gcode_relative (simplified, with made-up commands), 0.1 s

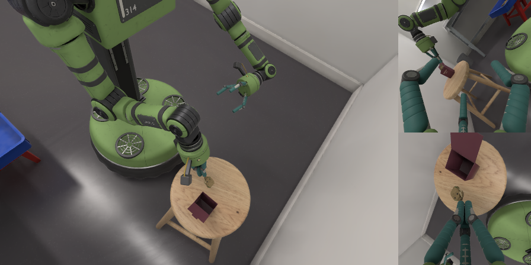R 494 -155 586, 37 0 -93, -47 -86 -19, 3. L 374 155 551, -20 -98 -7, -89 22 -41, 102. Camera 590 -385 1270, -25 43 -87, 77 63 9

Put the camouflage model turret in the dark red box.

T1 G91 G1 X9.3 Y-11.1 Z2.0 A-0.1 B2.9 C0.0 S0.5
